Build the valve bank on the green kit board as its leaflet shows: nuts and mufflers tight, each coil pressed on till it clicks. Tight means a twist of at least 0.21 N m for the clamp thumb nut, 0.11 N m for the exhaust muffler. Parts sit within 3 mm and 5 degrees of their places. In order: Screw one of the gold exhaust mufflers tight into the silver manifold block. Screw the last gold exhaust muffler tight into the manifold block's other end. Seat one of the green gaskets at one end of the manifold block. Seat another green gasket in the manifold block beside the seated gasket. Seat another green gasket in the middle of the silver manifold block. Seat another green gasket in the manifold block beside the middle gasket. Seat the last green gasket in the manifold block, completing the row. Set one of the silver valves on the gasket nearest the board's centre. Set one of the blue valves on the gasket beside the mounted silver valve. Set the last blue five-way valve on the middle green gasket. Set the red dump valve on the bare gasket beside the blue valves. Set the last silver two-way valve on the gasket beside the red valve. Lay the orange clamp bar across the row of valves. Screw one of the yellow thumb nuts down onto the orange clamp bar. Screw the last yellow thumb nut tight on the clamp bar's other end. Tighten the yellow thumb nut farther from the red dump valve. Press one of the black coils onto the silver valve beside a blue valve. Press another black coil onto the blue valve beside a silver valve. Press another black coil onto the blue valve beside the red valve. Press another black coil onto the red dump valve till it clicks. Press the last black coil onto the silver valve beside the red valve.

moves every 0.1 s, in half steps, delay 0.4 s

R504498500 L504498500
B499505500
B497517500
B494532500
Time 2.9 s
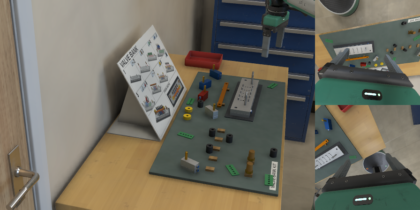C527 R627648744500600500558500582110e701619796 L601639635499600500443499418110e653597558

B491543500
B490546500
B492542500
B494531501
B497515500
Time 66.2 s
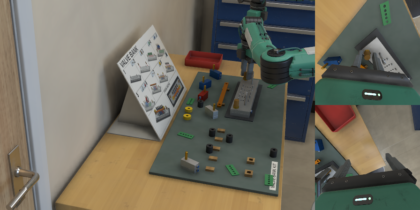C527 R613673763500600500558500582110e703624788 L595693701499600499543499410031e601643610

hold
hold
hold
L503498499500524500500e498490503
L503498499500564500500
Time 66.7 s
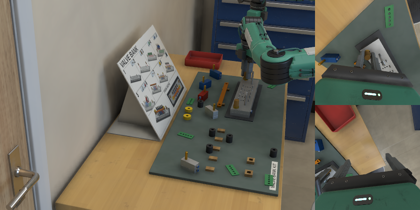C527 R613673764500600500558500582110e703624788 L595693701500600499548499412018e601643610

L503498499500594500500
L503498499500602500500
L503498499498604499500
L503498499498604499500e499492502
L504498497499604497500
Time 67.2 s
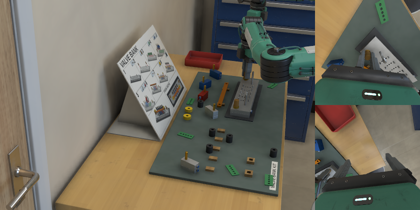C527 R613673764500600500558500582110e703624788 L595693701500600499519499402017e601641609

L504498497498604499500
L502498497498604499500e499492502
L502498497500604500500
L502498497498604499500
L502498497498606499500e499492506
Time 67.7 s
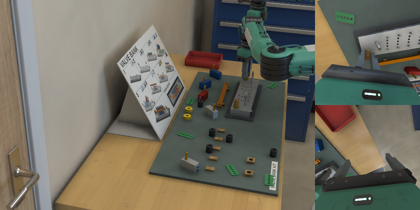C527 R613673764500600500558500582110e703624788 L595693702500600499431499427017e601640609

L502498497498606499500
R503498499 L502498497498604499500
L502498497498604499500
L502498497498604499500e500496504
L501498498498604499500
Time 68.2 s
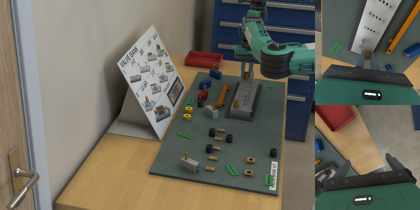C527 R613673764500600500558500582110e703624788 L595693702499600499401500515017e601638609

L499498497498604499500e499492506
L499498497498604499500
L499500497498604499500
L499500497498604499500e500496504
L499500497498604499500
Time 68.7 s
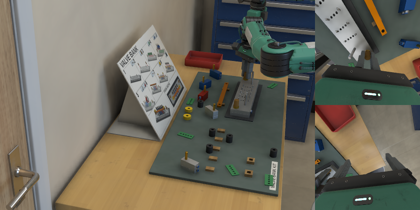C527 R613673764500600500558500582110e703624788 L595693702499600499456500590017e600637609

L501500498500604500500
L501500498500604500500e499492506
L501500498500604500500
L501500498500604500500
L501500498500582500500
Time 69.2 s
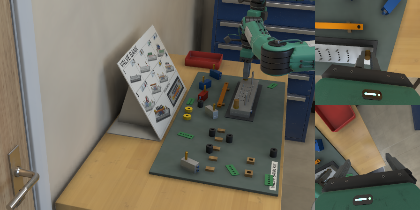C527 R613672764500600500558500582110e703624788 L595693701500600499539501592017e600635609

L501500498500540500500
hold
hold
L501500498500500500514
hold
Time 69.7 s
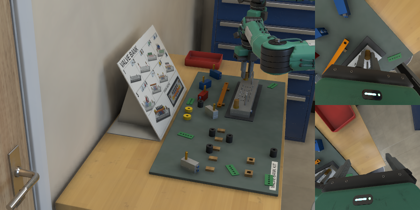C527 R613673764500600500558500582110e703624788 L595693701499600499597501523017e600634609

L502498501
hold
L503496502500492500500
L503496499500458500500
L503498499499420502500e501504507
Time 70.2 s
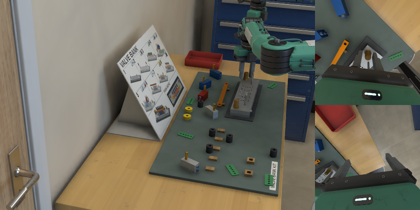C527 R613673764500600500558500582110e703625788 L594694701500600499598501522031e600634609

L503498499499400502500
L502498501500396500500e500500504
L503500499500396500500
L503498499499396502500
L503496499499396502500
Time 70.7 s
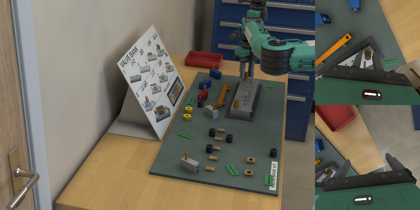C527 R613673764500600500558500582110e703624788 L595694701500600499587501550031e600635609

L502496501499394502500
L502498501501394503500e501506503
L503500499501396503500
L503498499500396500500e500500504
L503498499500396500500
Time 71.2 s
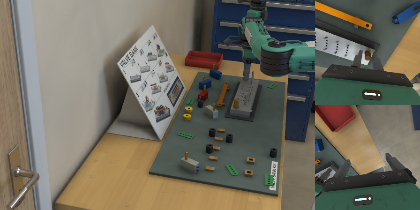C527 R613673764500600500558500582110e703624788 L595694701500600499509501600031e600636609

L502496501499396502500
L503498499499396502500
L502498501502396501500
L503498499502396501500e501506503
L503498499500396500500
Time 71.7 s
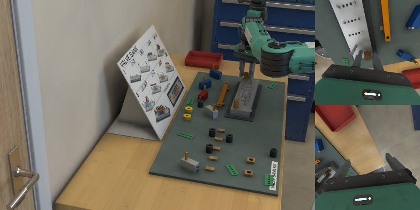C527 R613673764500600500558500582110e703624788 L595694701500600499418500557031e600637609

L503498499500396500500
L503500499500396500500
L502498501499396502500e501506507
L502498501499396502500
L502498501499396502500
